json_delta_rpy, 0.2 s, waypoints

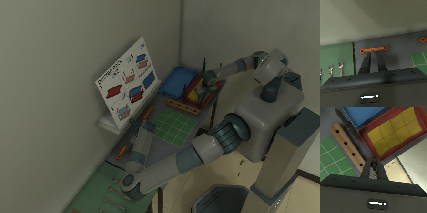R 565 -203 82, 24 -9 -97, -36 -93 0, 19. L 584 381 94, 48 19 -86, 35 -93 0, 20. Base. Camera -320 914 1474, 53 -45 -72, -66 -75 -1

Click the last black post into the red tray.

{"right": {"position": {"x": -0.4, "y": 0.4, "z": -2.6}, "rotation": {"roll": -0.4, "pitch": 0.0, "yaw": 0.0}, "grip": 0.00}, "left": {"position": {"x": -0.6, "y": -0.3, "z": 0.4}}, "base": {"forward": 0.0, "left": -0.3, "turn_left": 0.0}}
